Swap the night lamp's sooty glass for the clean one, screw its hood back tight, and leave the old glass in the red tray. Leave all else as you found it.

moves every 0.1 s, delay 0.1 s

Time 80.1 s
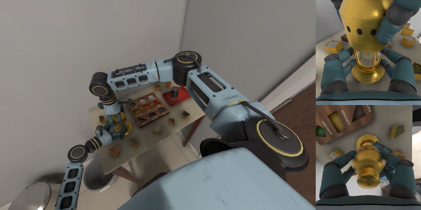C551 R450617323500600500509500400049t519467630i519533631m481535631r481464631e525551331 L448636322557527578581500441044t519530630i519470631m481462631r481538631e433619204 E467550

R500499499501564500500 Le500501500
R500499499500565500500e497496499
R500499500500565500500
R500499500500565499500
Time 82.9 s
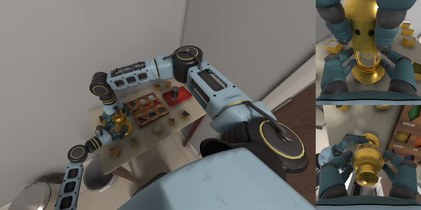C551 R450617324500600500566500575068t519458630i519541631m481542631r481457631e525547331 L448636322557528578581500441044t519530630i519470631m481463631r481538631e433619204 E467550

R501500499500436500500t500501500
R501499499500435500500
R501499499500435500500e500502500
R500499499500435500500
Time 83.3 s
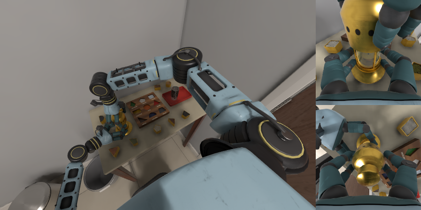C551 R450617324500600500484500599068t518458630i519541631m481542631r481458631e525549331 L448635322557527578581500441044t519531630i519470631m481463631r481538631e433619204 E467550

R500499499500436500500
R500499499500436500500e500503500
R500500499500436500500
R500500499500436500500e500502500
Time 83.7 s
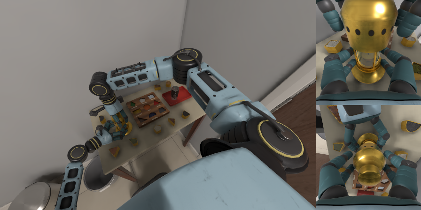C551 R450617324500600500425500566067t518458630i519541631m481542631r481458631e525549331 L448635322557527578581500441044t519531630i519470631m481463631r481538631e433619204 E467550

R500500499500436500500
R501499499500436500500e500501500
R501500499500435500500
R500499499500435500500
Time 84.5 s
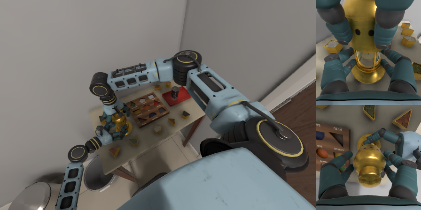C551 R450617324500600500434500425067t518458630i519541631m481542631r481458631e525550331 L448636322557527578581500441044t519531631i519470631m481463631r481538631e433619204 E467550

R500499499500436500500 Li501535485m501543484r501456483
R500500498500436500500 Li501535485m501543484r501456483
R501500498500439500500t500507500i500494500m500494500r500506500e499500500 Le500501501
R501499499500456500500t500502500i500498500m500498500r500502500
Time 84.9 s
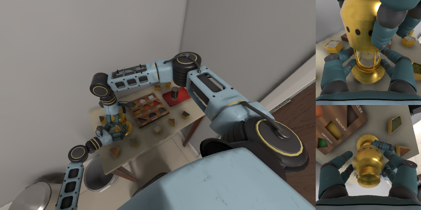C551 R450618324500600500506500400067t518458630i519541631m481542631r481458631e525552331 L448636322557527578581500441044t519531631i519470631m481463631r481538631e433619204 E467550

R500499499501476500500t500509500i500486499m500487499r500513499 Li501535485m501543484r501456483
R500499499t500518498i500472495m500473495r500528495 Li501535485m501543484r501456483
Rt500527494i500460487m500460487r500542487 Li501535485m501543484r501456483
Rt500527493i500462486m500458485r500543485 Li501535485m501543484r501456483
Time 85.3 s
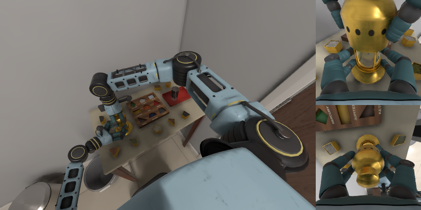C551 R450618324500600500544500410052t518465631i519533631m481536631r481463631e525551331 L448636322557527578581500441044t519531631i519470631m481463631r481538631e433619204 E467550

Li501535485m501543484r501456483
Rt500525493 Li501535485m501543484r501456483
R501499499500503500500 Li501535485m501543484r501456483
R501500499500521500500 Li501535485m501543484r501457483
R501500499500542500500 Li501535485m501543484r501457483
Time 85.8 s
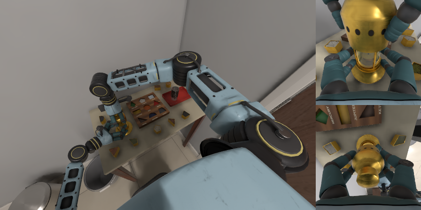C551 R450618324500600500542500409049t519467630i519532631m481535631r481464631e525551331 L448636322557527578581500441044t519531631i519470631m481463631r481538631e433619204 E467550

R501500499500557500500e499499500 Li501535485m501543484r501456483e500501501
R501500499500562500500 Li501535485m501543484r501456483
R501501499500563500500 Li501535485m501543484r501456483
R501501500500563500500e500500500 Li501535485m501543484r501456483
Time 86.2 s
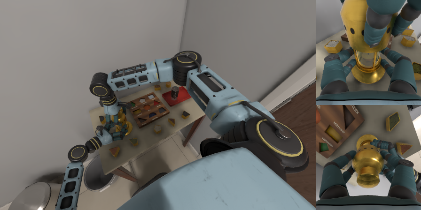C551 R450617323500600500478500403049t519467630i519532631m481535631r481464631e525551331 L448636322557527578581500441044t519531631i519470631m481463631r481538631e433619204 E467550

R501501500500564500500 Li501535485m501543484r501456483
R501501501500564500500i500462485e498497499 Li501535485m501543484r501456483
R501501501500564500500 Li501535485m501543484r501456483
R502502501500563499500 Li501535485m501543484r501456483
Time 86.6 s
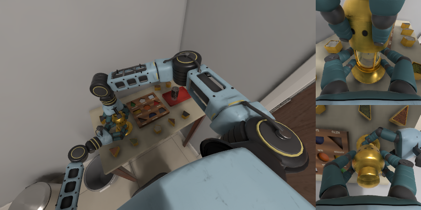C551 R449617323500600500416499446049t519467630i519533631m481536631r481464631e525550331 L448635322557527578581500441044t519531631i519470631m481463631r481538631e433618205 E467550

R502502502500563499500 Li501535485m501543484r501456483
R503502502500564499500e500500500 Li501535486m501543485r501456484
R503502502500564500500 Li501535486m501543485r501456484
R503503502500564500500e500497500 Li501535485m501543484r501456483
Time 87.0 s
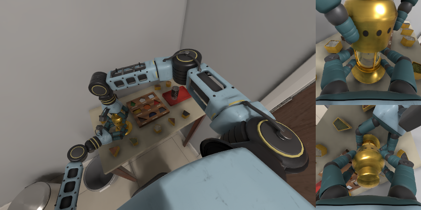C551 R449617323500600500402500520049t519467630i519533631m481536631r481464631e525550331 L448635322557527578581500441044t519531631i519470631m481463631r481538631e433619205 E467550

R504503502500563499500 Li501535485m501543484r501456483
R504503502500563499500 Li501535486m501543485r501456484
R504503501500564499500 Li501535486m501543485r501456484
R504504501500562500500e500499500 Li501535486m501543485r501456484
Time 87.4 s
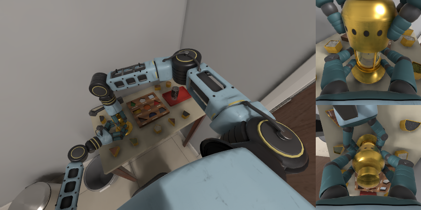C551 R449618324500600500443500582049t520467630i519533631m481535631r481464631e525549331 L448636322557527578581500441044t519531631i519470631m481463631r481538631e433619205 E467550

R504504501500550500500 Li501535485m501543484r501456483
R504504501500537500500 Li501535485m501543484r501456483
R505504500500528499500 Li501535486m501543485r501456484
R505505500500525499500i501461485m501458484r501541484 Li501535486m501543485r501456484
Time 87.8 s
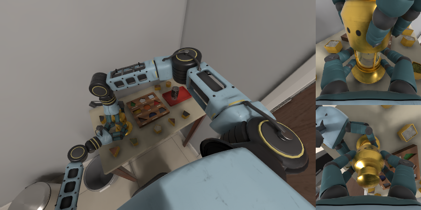C551 R449617324499600500498500600049t520467630i519533631m481535631r481464631e525548331 L448635322557527578581500441044t519531631i519470631m481463631r481538631e433619205 E467550

R505505500499524499500i501461485m501458484r501541484 Li501535485m501543484r501456483
R504505500499524500500t499524493i501461485m501458484r501541485 Li501535485m501543484r501456484
R504505500500523500500i501461485m501458484r501541485 Li501535485m501543484r501456484
R504506499500521500500i501461485m501458484r501541485 Li501535486m501543485r501456484
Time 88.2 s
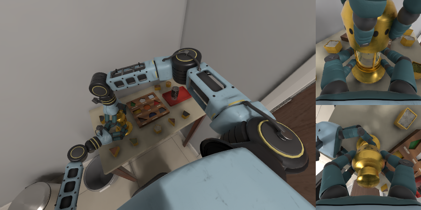C551 R449618324500600500526500596049t519467630i519533631m481535631r481465631e524549331 L448635322557528577580500440044t519531631i519470631m481463631r481538631e433619205 E467550

R504506499500515499500i502462485m502458484r502541485e501501500 Li501535486m501542485r501456484
Ri502461485m502458484r502541485 Li501535486m501542485r501456484
Rm500459485 Li501536485m501542484r501457484
R503505499499502500500 Li501536485m501542485r501457484
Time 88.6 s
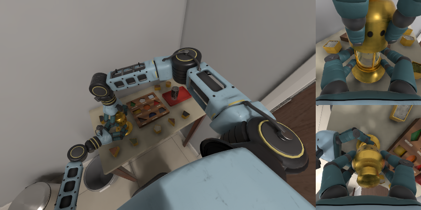C551 R449618324500600501540500592050t519467630i519533631m481535631r481465631e524548331 L448636322558528577580500440045t519530631i519470631m481463631r481537631e432619205 E467550

Li501536485m501542485r501457484
Rt500519496i500470491m500468491r500532491 Lt500484496i501528490m501533490r501466490
R503503499500501500500t500506499i500489498m500489498r500511498 Lt500494499i500510498m500512499r500488499
R503501499500500499500t500499500i500501500m500501500r500499500 Lt500501500i500499500m500499500r500501500
R503500499500499499500t500497500i500503500m500503500r500497500 Lt500503500i500497500m500497500r500503500
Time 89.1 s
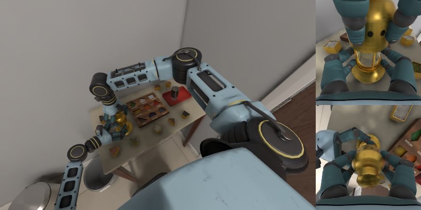C551 R449618324500600500540500592051t519466630i519534631m481536631r481464631e524548331 L448636322558528577580500440046t519532631i519469631m481462631r481539630e432619205 E467550

R502497499499498500500t500496500i500505500m500504500r500496500 Lt500504500i500495500m500495500r500504500
R502491499500496500500t499486500i500514500m500513500r500487500 Lt500518500i500480499m500483500r500515500
R501482499500495500500t499485500i500515500m500511500r500490500 L500498499t500522499i500479499m500486500r500519500
R501468499500492500500t499491501i500510500m500507500 L497496494t500514500i500485500m500492500r500511500
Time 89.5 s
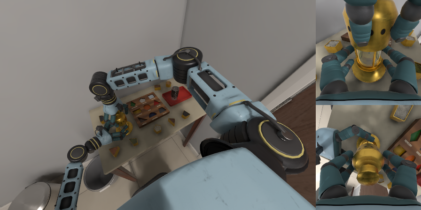C551 R450615324500600500536500593077t519453630i519546631m481547631r481454631e525547331 L448635322557527578581500441079t519549631i519453631m481450631r481552631e433619204 E467550

R500456499500490500500t500499501i500503500r500498500e501479498 L492493487t500504500i500494500r500501500
R500447499500487500500i500499500 L484488476i500499500r500496500
R500443499500486500500 L478484468t500499500
R501444499500486500500 L475482464
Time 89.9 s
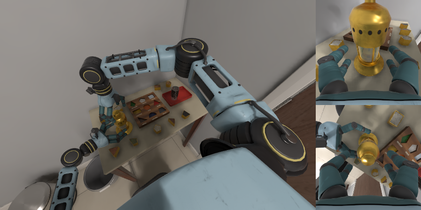C551 R450601324500600500525500597081t519452631i519549631m481548631r481452631e526542330 L444633316557527578581500441089t519553631i519448631m481448631r481554631e432619200 E467550

R501449499500488500500 L475482465
R501460499500491500500 L480485471
R501472499500494499500 L486489479
R501485499500496499500 L493494489
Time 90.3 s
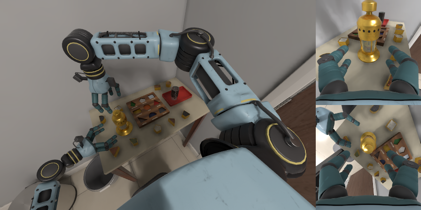C551 R450584324499600500511500599081t519452631i519549631m481548631r481452631e526535330 L436627305556527578581500441088t519552631i519448631m481448631r481553631e428616190 E467550

L497497495
hold
hold
hold
hold
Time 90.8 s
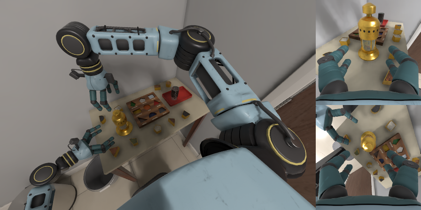C551 R450581324500600500509500600081t519452631i519548631m481548631r481452631e526534329 L435626303557527578581500441088t519552631i519448631m481448631r481553631e427616188 E467550

hold
L501500500
R501501500 L502500500
hold
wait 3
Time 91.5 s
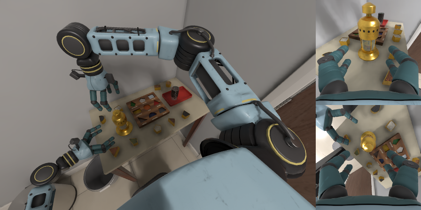C551 R450582324500600500509500600081t519452631i519548631m481548631r481452631e526534329 L435626304557527578581500441088t519552631i519448631m481448631r481553631e427616188 E467550

hold
hold
hold
hold
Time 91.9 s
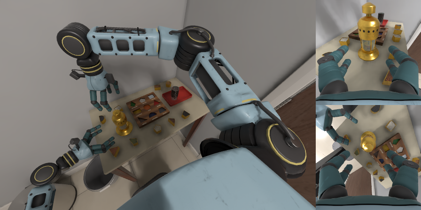C551 R450582324500600500509500600081t519452631i519548631m481548631r481452631e526534329 L435626304557527578581500441088t519552631i519448631m481448631r481553631e427616188 E467550

hold
hold
hold
hold
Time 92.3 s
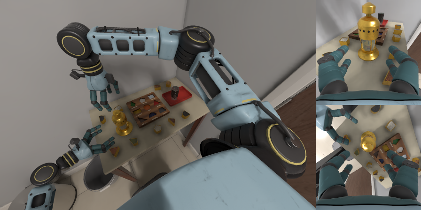C551 R450582324500600500509500600081t519452631i519548631m481548631r481452631e526534329 L435626304557527578581500441088t519552631i519448631m481448631r481553631e427616188 E467550

done
